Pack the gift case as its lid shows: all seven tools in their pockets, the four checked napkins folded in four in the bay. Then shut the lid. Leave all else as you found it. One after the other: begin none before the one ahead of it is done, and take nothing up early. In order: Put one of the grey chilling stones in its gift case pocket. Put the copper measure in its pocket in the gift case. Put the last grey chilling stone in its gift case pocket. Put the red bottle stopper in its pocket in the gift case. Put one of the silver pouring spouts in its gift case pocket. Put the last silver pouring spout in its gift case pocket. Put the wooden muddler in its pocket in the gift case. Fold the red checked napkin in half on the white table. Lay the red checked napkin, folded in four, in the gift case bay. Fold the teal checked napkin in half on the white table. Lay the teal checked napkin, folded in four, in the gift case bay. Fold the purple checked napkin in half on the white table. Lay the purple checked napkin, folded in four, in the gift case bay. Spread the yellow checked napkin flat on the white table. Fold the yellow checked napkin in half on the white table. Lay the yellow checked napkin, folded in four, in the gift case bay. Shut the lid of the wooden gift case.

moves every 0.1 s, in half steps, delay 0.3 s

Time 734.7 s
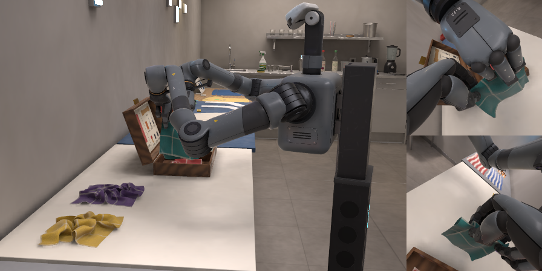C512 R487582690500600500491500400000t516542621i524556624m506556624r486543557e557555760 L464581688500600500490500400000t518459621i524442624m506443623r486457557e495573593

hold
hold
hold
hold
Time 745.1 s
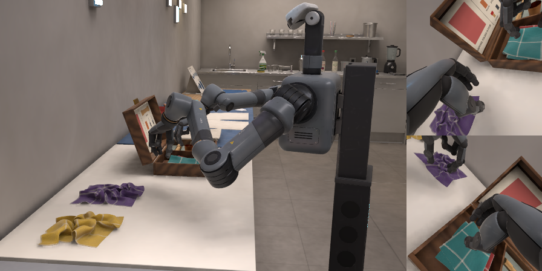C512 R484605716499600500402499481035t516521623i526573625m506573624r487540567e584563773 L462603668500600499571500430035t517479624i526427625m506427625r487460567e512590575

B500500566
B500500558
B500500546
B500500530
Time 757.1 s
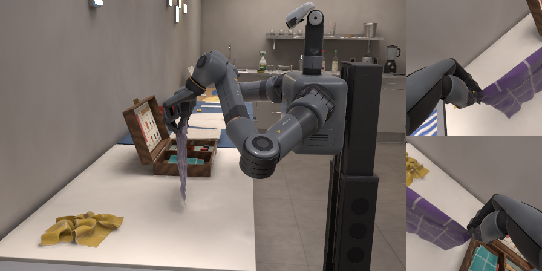C512 R484569673500600500400500505000t516539624i524549625m506548624r486543556e532558752 L479568611500600500599500486000t517462624i524448625m506452623r486457556e536571539

hold
hold
hold
R502498500
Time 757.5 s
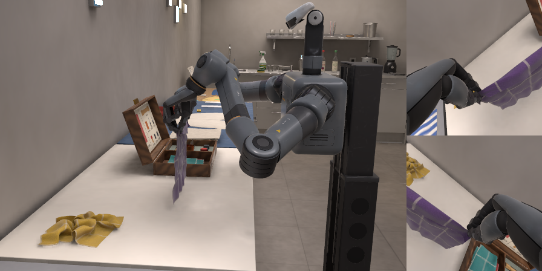C512 R484569673500600500400500505000t516539624i524549625m506548624r486543556e532558752 L479568611500600500599500486000t517462624i524448625m506452623r486457556e536571538

hold
hold
hold
hold
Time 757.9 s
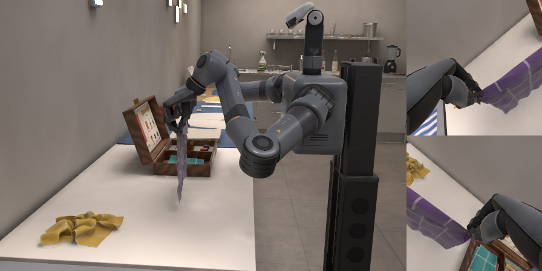C512 R484569673500600500400500505000t516539624i524549625m506548624r486543556e532558752 L479568611500600500599500486000t517462624i524448625m506452623r486457556e536571538

hold
hold
R500500500
hold
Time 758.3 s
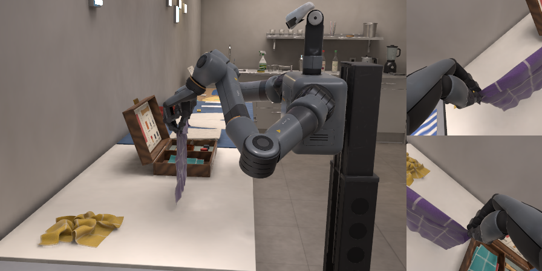C512 R484569673500600500400500505000t516539624i524549625m506548624r486543556e532558752 L479568611500600500599500486000t517462624i524448625m506452623r486457556e536571538

hold
hold
hold
hold
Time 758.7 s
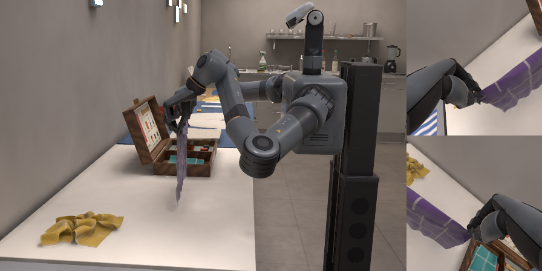C512 R484569673500600500400500505000t516539624i524549625m506548624r486543556e532558752 L479568611500600500599500486000t517462624i524448625m506452623r486457556e536571538

hold
hold
hold
hold
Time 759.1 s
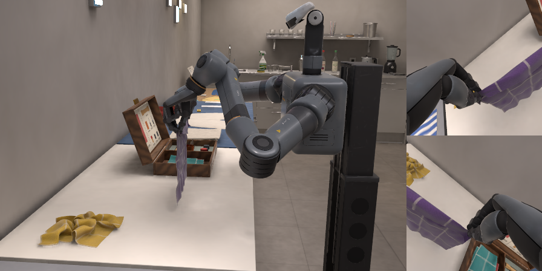C512 R484569673500600500400500505000t516539624i524549625m506548624r486543556e532558752 L479568611500600500599500486000t517462624i524448625m506452623r486457556e536571538

hold
hold
hold
hold
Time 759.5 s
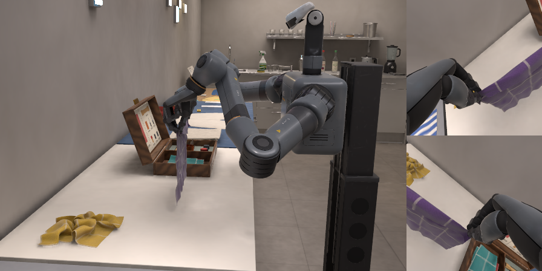C512 R484569673500600500400500505000t516539624i524549625m506548624r486543556e532558752 L479568611500600500599500486000t517462624i524448625m506452623r486457556e536571538

R496510500 L496510500
R490520501 L490520501
R484530502 L484530502
R478536502 L478534502
R470534503 L470534503
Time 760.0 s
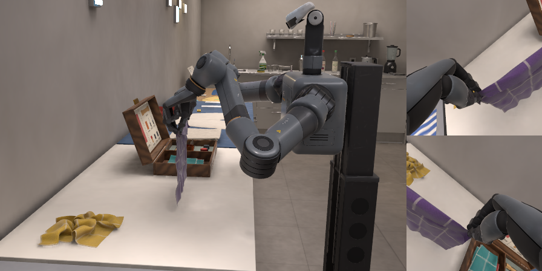C512 R483571673500600500400500505000t516539624i524549625m506548624r486543556e533559752 L478570611500600500599500486000t517462624i524448625m506452623r486457556e537572538

R466530503 L466530503
R462524504 L462524504
R458520504 L458520504
R458518504 L458518504
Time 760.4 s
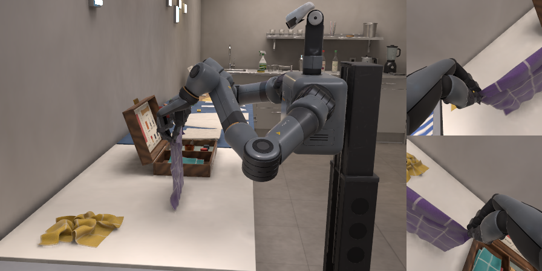C512 R477578674500600500400500505000t516539624i524549625m506548624r486543556e533562752 L472577612500600500599500486000t517462624i524448625m506452623r486457556e537574539

R458518504 L458518504
R460520502 L460520504
R462522502 L462522504
R464526503e495502494 L464526503
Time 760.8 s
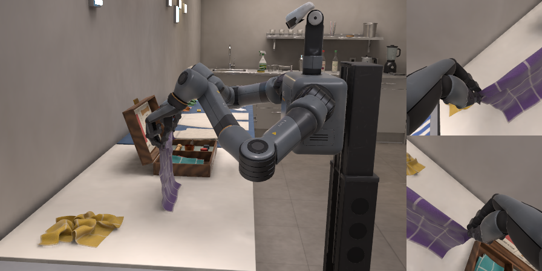C512 R468582675500600500400500505000t516539624i524549625m506548624r486543556e532563750 L463581613500600500599499486000t517462624i524448625m506452623r486457556e534574542

R464530503 L464528505
R466530503 L466530503
R466530503 L466532503
R468532503 L466532503
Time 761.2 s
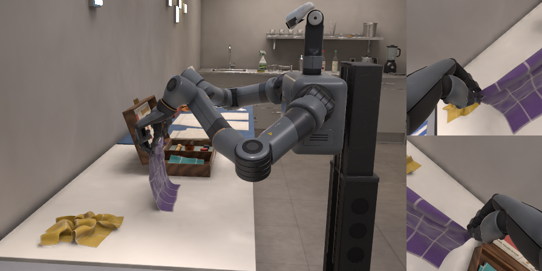C512 R461587675500600500400500505000t516539624i524549625m506548624r486543556e531564749 L456586613501600500599499486000t517462624i524448625m506452623r486457556e533575544

R468532503 L466530503
R466530501 L468532503
R466532501 L468532503
R466532503 L466532503
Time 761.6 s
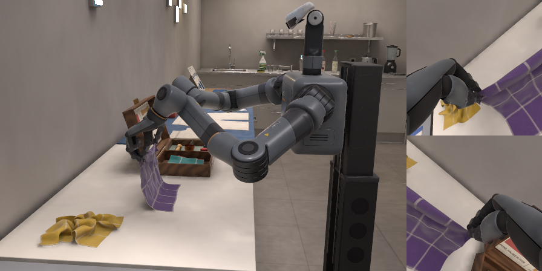C512 R454594676500600500400500505000t516539624i524549625m506548624r486543556e530566747 L449593614500600500599500486000t517462624i524448625m506452623r486457556e531577547

R468532503 L466530503
R468530503 L468530503
R468530503 L468532503
R468528503 L470528503
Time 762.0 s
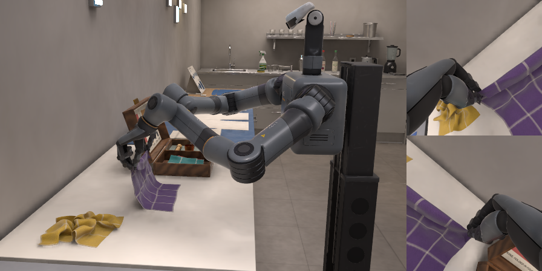C512 R445602677500600500400500505000t516539624i524549625m506548624r486543556e528569743 L440601615501600500599499486000t517462624i524448625m506452623r486457556e529578551

R472526501 L472526503
R480520500 L478520502
R486512501 L486512501
R494506501 L494506501
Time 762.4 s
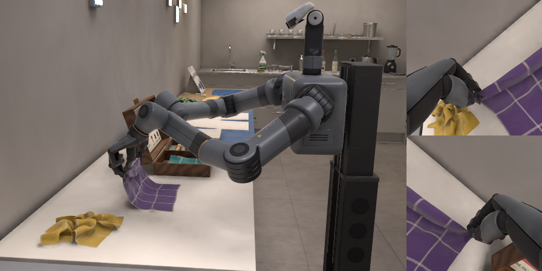C512 R439608677500600500400500505000t516539624i524549625m506548624r486543556e527571740 L434607615501600500599499486000t517462624i524448625m506452623r486457556e527580555

hold
hold
hold
R506500499500500498500 L508500499500500498500
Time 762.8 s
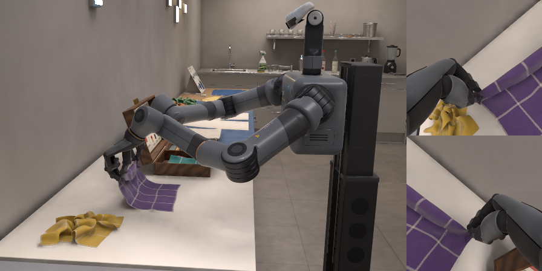C512 R437610677500600500400500505000t516539624i524549625m506548624r486543556e526571739 L432609615500600500599500486000t517462624i524448625m506452623r486457556e526580556

R514502499500500496500 L516502500500500496500
R522504498499500494500e505498508 L524504500500500496500
R528506497499500494500e505496510 L528506499499500494500
R530508495499500492500 L530508497499500492500
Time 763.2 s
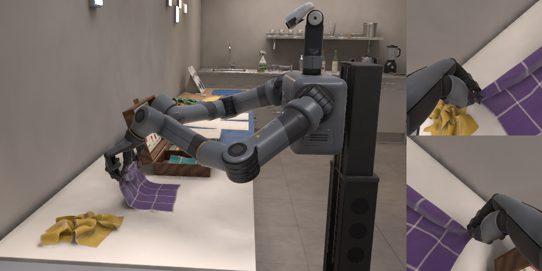C512 R438610677501600500400501505000t516539624i524549625m506548624r486543556e527571739 L433609615502600499599498486000t517462624i524448625m506452623r486457556e526580555

R530510495499500490500 L530508499499500490500
R528510497501500488500 L528510499499500490500
R526510497501500488500 L526510499499500488500e503496492
R522510496499500488500 L526510499497500488500
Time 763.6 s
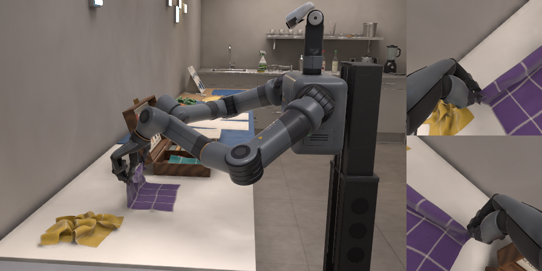C512 R444611676506600499400506505000t516539624i524549625m506548624r486543556e527571741 L439611615506600499599494486000t517462624i524448625m506452623r486457556e528581554

R520512496499500488500 L524510500497500488500
R522512496499500490500 L524514500499500488500
R524514496501500490500 L524514500499500488500
R524518496501500490500 L526516499499500490500
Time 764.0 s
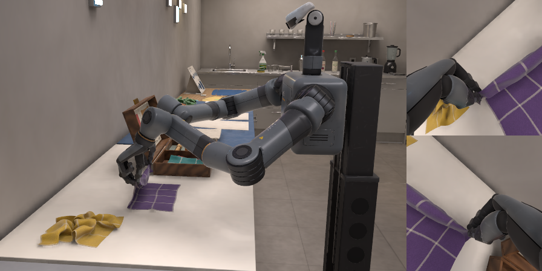C512 R450614676516599499401516505000t516539624i524549625m506548624r486543556e528572741 L446613615515599498598485486000t517462624i524448625m506452623r486457556e529581552

R524520496499500490500 L524518500499500492500
R520518496499500492500 L522520500499500492500
R518516498499500494500 L518518500497500494500
R514514499500500496500 L514514501498500496500
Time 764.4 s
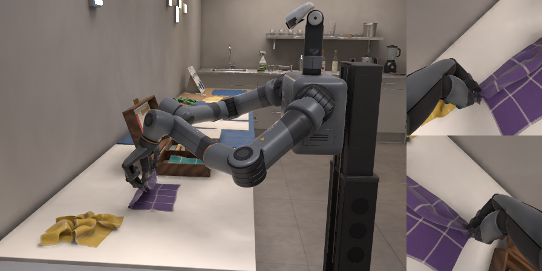C512 R455618675523597499403523505000t516540624i524549625m506548624r486543556e529573741 L451617615522598497597478486000t517462624i524448625m506452623r486457556e530582552

R510510499 L512510499500500496500
R506506499500500498500
R502502500
hold
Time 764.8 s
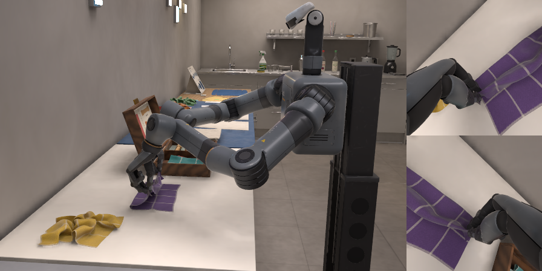C512 R458621674525597499403525505000t516540624i524549625m506548624r486543556e530574742 L454620615525597496596475487000t517462624i524448625m506452623r486457556e531583551

hold
hold
R502500500500500496500 L502500500500500496500
R504500500499500492500 L504502500499500492500
R504500500499500488500 L506502499499500488500
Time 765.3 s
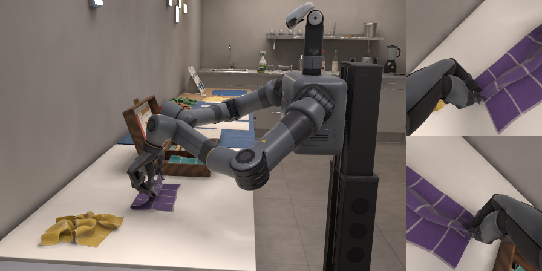C512 R458621674526597499404526505000t516540624i524549625m506548624r486543556e530575742 L455620615526597496596474487000t517462624i524448625m506452623r486457556e532583551

R506502499501500486500 L506502499497500486500
R508502499500500484500 L506502499496500484500
R508502499500500484500 L508502501498502484500
R506502499498500484500 L508502499498500484500
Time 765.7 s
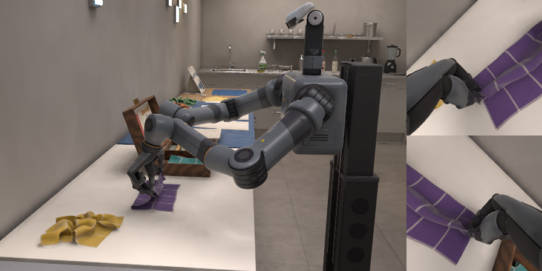C512 R459621674533595498406533505000t516540623i524549625m506548624r486543556e529574741 L456620615532595496594468487000t517462624i524448625m506452623r486457556e531583552

R506502499498500484500 L508500499496500484500
R508502499500500484500 L508500499496500484500
R508502499500500484500 L508502499498500484500
R508502499498500484500 L508502499498500484500
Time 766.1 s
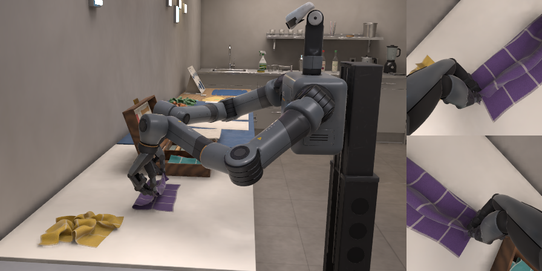C512 R462622674545589497411545505000t516540623i524549625m506549624r486543556e527574738 L458621614544589494589455487000t517462624i524448625m506452623r486457556e527581555

R506502499499500486500 L506500499497500486500
R504502500499500490500 L506502499497500490500
R504500502501500494500 L504502500499500494500
L502500500500500496500
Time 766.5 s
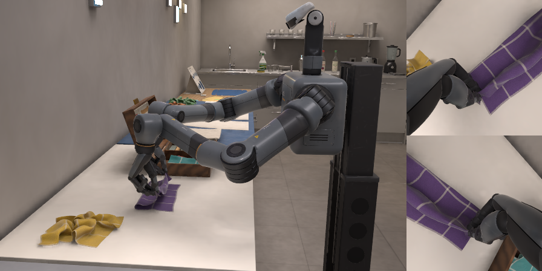C512 R463622674554584497416554504000t516540623i524549625m506549624r486543556e525573736 L460621614553584493583446488000t517462624i524448625m506452623r486457556e525581557

R500500500500500498500
R500500500
hold
hold
